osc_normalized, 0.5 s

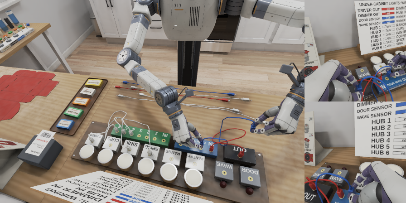R 699 128 883, 3 71 -70, 100 -2 2, 2, tips 15 35 124, 16 59 125, 6 45 62, -10 43 56, -22 42 51. L 647 298 961, -2 -57 -82, -100 2 0, 1, tips 15 -36 124, 16 -58 125, 6 -45 62, -10 -43 55, -22 -42 51. Base. Camera 1011 91 1485, -61 -25 -75, -25 96 -12

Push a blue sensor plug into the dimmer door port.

[-0.001, -0.005, -0.056, 0.037, 0.005, 0.006, 0.99, 0.000, 0.000, 0.000, 0.000, 0.000, 0.000, 0.000, 0.000, 0.000, 0.000, 0.000, 0.000, 0.000, 0.000, 0.000, 0.000, 0.000, 0.000, 0.000, 0.000, 0.000, 1.00, 0.000, 0.000, 0.000, 0.000, 0.000, 0.000, 0.000, 0.000, 0.000, 0.000, 0.000, 0.000, 0.000, 0.000, 0.000, 0.000, 0.000, 0.000]
